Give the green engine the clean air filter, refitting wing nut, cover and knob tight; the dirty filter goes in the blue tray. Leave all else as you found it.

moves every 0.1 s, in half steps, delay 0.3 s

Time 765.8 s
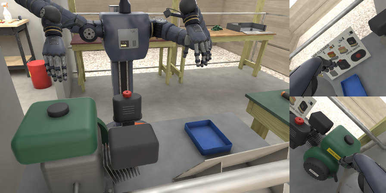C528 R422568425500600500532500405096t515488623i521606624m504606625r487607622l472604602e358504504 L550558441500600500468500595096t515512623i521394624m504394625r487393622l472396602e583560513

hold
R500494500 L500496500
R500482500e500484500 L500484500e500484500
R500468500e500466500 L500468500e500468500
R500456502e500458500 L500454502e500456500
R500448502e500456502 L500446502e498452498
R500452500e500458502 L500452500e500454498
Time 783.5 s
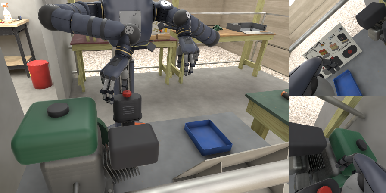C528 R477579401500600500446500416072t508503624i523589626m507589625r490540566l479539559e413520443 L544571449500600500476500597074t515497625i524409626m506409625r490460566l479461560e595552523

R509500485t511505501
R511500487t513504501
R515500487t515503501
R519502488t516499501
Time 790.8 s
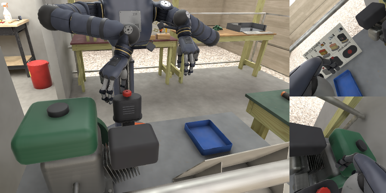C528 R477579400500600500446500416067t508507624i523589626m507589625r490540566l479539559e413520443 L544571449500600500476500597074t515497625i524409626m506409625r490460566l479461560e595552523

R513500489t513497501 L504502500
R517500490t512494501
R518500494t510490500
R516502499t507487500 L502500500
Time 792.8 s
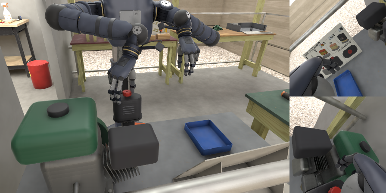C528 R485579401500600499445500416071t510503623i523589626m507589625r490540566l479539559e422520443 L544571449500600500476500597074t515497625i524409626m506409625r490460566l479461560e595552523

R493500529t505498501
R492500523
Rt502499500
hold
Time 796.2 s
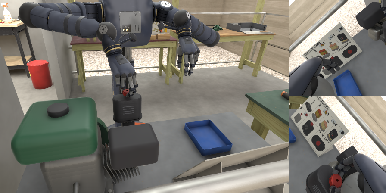C528 R486578408500600501573500432024t515527624i523565625m506566626r490541557l478541551e392518449 L544571449500600500476500597074t515497625i524409626m506409625r490460566l479461560e595552523

R500500500500428500500e521548492
R500500500500448498500
R500500502500476498500
R502500502
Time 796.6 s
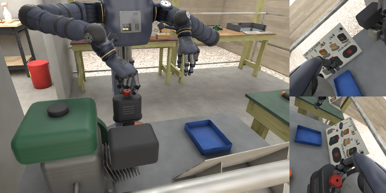C528 R486578408500600500598500480024t515526624i523565625m506565626r490542556l478542551e394525448 L544571449500600500476500597074t515497625i524409626m506409625r490460566l479461560e595552523

Rm500491496r500501499l500500499
Rt501516496i499494498m500493497
R502496500500492502500t501518495i499492498m500491497
R502490500500482502500t501521493i499491497m500490496
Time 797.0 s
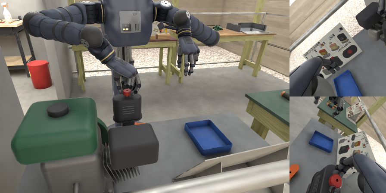C528 R486578408501600500600499497024t515526624i523564625m506565626r490542556l478542551e395527448 L544571449500600500476500597074t515497625i524409626m506409625r490460566l479461560e595552523

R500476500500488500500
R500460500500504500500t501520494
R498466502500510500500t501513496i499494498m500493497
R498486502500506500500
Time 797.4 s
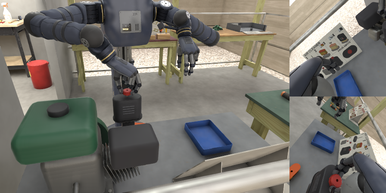C528 R486577408500600501600500505023t515527624i524565625m506565626r490543555l478542551e397527447 L544571449500600500476500597074t515497625i524409626m506409625r490460566l479461560e595552523

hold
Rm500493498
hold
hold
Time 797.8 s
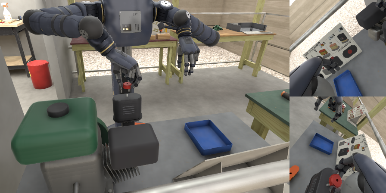C528 R486571408500600500600500500024t515526624i524565625m506566625r490543555l478542550e396525448 L544571449500600500476500597074t515497625i524409626m506409625r490460566l479461560e595552523

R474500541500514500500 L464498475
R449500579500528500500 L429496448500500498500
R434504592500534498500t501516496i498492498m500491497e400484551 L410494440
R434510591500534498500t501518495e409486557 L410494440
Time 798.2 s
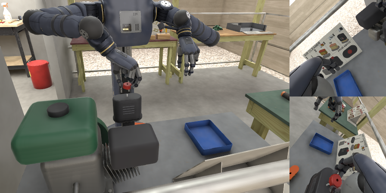C528 R486571409500600501600500499024t515526624i524565625m506566626r490543555l478542550e392525449 L544571448500600500475500597074t515498625i524409626m506409625r490460566l479461560e593552520

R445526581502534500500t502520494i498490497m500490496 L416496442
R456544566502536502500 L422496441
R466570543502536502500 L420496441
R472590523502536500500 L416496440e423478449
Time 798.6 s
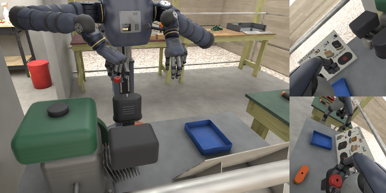C528 R473573426501600499597499477024t515527624i524565625m506566626r490543555l478542550e376522459 L527570437501600501476500597074t515498625i524409626m506409625r490460566l479461560e581552507

R477602508502534500500t501517496i498492498m500491497 L414498440e421472453
R482606500500534500500t502519495i498491498 L418500439e420476461
R486606495498534500500t501517496i499492498 L425518445e429466466
R487606493498532500500t502519494i499490497m500490496 L431542450e439460474
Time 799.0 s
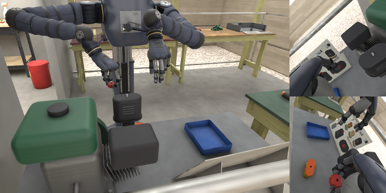C528 R465590437501600501586500448024t515527624i524565625m506566626r490543555l478542550e366529467 L507569422501600501476499597074t515498625i524409626m506409625r490460566l479461560e559546491

R486608495500532500500t502520494m500489496 L444562461e452470482
R484608496500532500500 L459574474e467482491
R483608494498532500500 L481560486e486484495
R487606493498534500500 L497538494e500486498
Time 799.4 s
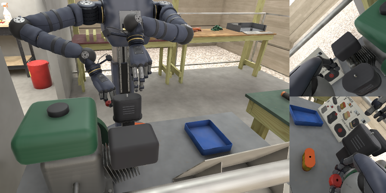C528 R461614436501600501570500429024t515527624i524565625m506566626r490543555l478542550e369539466 L490575411501600501476499597074t515498625i524409626m506409625r490460566l479461560e544539485

R487606495498534500500 L504518500e504494500
R487600495498530502500 Le504502502
R492572497500518500500 L500500502
R498542498
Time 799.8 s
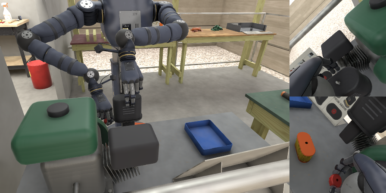C528 R458638435501600501550500413023t515527624i524565625m506566626r490543555l478542550e375553467 L486587408501600500476500597074t515498625i524409626m506409625r490460566l479461560e542536484

R498518500t501517495i498492497m500491496
R500504500t501513496i498493498m500493497
Rt501515496m500492497
Rt501514496m500493497
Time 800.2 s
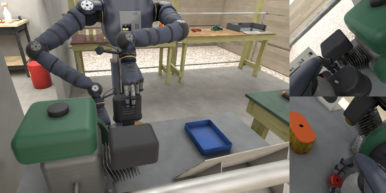C528 R456652434501600501540500408023t515527624i524565625m506566626r490543555l478542550e379560468 L486587408500600500476500597074t515498625i524409626m506409625r490460566l479461560e542537485

Rt501511498i499495499m500495499 Lt500497500i500503500m500504500
Rt500504499i500498499m500498499 Lt500489500i500511500m500512500
Rt500499500i500501500m500501500 Lm500512500
Rt500498500i500502500m500502500 Lt500491500i500509500m500505500
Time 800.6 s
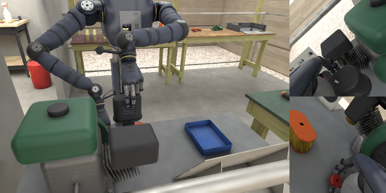C528 R456652434501600500540500408024t515526624i523565625m506566625r490543555l478542550e378560468 L486587408500600500476500597074t515497625i524409626m506409625r490460566l479461560e542537485

Rt500497500i500503500m500503500 Lt500502500
Rt500496500i500504500m500504500 Lt501486498i499506499m500508498r500500498l500500498
Rt500491500i500509500m500510500r500499504l501499504 Lt502469494i499514498m500516496r500500497l501500497
Rt500494500i500508500m500508500l500499503 Lt503456487i498520496m500522494
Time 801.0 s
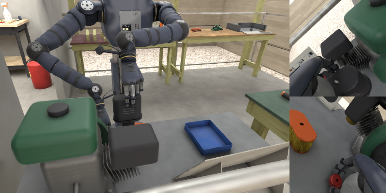C528 R456652434501600500540500408028t515524624i524566625m506567626r490543555l478542550e378560468 L486587408500600500476500597056t515489625i524419626m506418626r490460566l479461560e542537485

Ri500506500r500498507l501498506 Lt503458488r500500497l501499497
Rr500499503l500499503 Lt503460489i498522496m499522494r500500497
R500492502r500500502 L500494500t502465491i499519497m499520495l500500498
R500460500r500500502l500500502 L500472500t502472494i499515497m499516496r500500497l500500498
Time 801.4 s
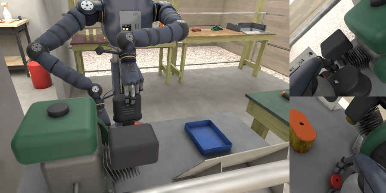C528 R456652434501600500540500408043t515517624i524575625m506576626r490542559l478541553e378560468 L486587408500600500476500597053t515487624i524420625m506420625r490460564l479461557e542537485

R500422500 L500444500t501480497i499511499m500512498l500500498
R494406503r500500502e472448497 L500418502t500485498i499508499m500509498r500500497l500499498e506450495
R491404507r500500502l501500502e470446499 L500404502t500489499i500505500m500507499r500499497l500499498e506426495
R487406509e467450507 L500400500t500491499i500504499m500506499l500499498e502422498
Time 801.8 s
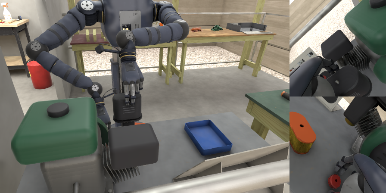C528 R456646434501600500540500408046t515516624i524577625m506577626r490541563l478539557e376556468 L486583408500600500476500597053t515488625i524420625m506420625r491460560l479461554e542534484

R487414509e469456511 L500408500500500500500t500489499i500505500r499499499l500499499e498424502
R492448505r500499501 L500442500t501481498i499508499m500510498r499498500e498450502
R498482502 Lt502471495i499513499m499515497e500482502
Lt502467493i498516498m499517496r500499499
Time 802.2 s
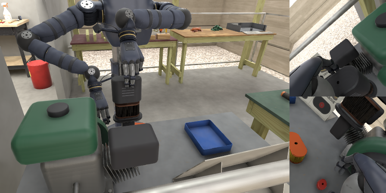C528 R454625436501600500540500408046t515516624i524577625m506577626r490541565l479539559e368545469 L486563408500600500476500597054t515489624i524420625m506420625r491459557l479459552e543518484

R500502498 L502500498
Lt502470494i499514498m500515496
Lt501473495i499513498m500514497r500499499l500499499
Lt501476496i500511498m500512497
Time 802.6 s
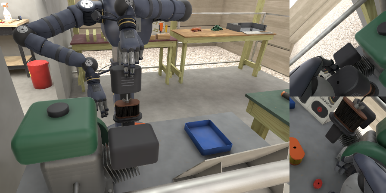C528 R454621436501600500540500409046t515516624i524577625m506577626r490540566l479539560e368544469 L486558408500600500476500597053t515488624i524421626m506421625r490457557l478459552e543515484

L500498502t501480497i499509499m500511498
Lt501483498i499508499m500509498
Lt500484498i499507499
Lt500485498
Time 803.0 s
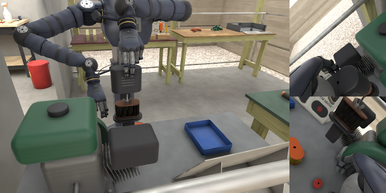C528 R453621436501600500540500409046t515516624i524577625m506577626r490540566l479539560e368544469 L486558408500600500476500597053t515488624i524421625m506421625r490457556l478458551e543515484

Lt501481498i500508499m500510498
L517506514t501477497i500510499m500512497
L550518540t501474496i499511499m499513497
L576526557m499513497
L584528562t501476496e602510535
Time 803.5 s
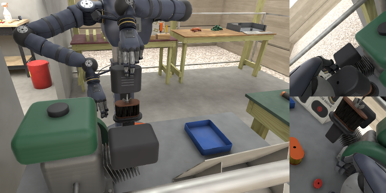C528 R453621436501600500540500409046t515516624i524577625m506577626r490540566l479539560e368544469 L486558408500600500476500597053t515489624i524421625m506421625r490457556l478458551e545515484

L582528563
L576528561
R500474500498496500500 L576530561
R504428498498490500500 L578530563
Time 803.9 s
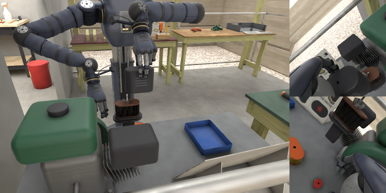C528 R454621436501600500540500409046t515516624i524577625m506577626r490540566l479539560e368544469 L502563420500600499476501597053t515489624i524421626m506421625r490457556l478458551e566518491

R508396499500484500500 L576536559t501477497m500512497e576514557
R508388501500482502500 L569550554
R510390497500482500500 L552568541t501478497i500510499
R513392491502482500500 L530586525
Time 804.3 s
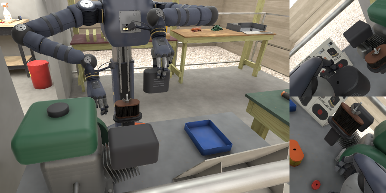C528 R454611435501600500545499411046t515516624i524577625m506577626r490540566l479539560e365538470 L519570433500600499476501597053t515489624i524421626m506421625r490457556l478458551e584523503

R522398478502480500500 L513598511e507546513
R537408462500478500500 L504602502
R553424449500480500500e544476454 L500602498
R566446436500482500500 L500602500
